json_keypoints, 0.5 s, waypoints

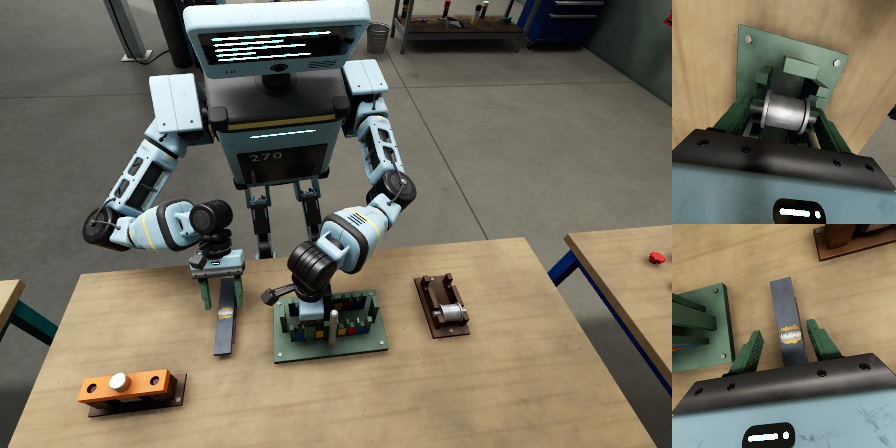R 504 -209 68, 60 -6 -80, -11 -99 0, 62. L 582 -22 71, -1 -6 -100, -99 12 0, 82. Base. Camera 919 -72 797, -62 19 -76, 25 97 4
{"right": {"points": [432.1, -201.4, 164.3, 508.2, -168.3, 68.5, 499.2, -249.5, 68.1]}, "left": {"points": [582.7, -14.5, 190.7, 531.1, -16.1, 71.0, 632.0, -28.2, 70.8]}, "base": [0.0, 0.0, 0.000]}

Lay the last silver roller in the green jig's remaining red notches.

{"right": {"points": [431.8, -201.7, 164.4, 507.8, -168.6, 68.6, 498.9, -249.8, 68.2]}, "left": {"points": [581.7, -15.2, 191.3, 524.2, -16.0, 71.7, 637.0, -29.6, 71.5]}}
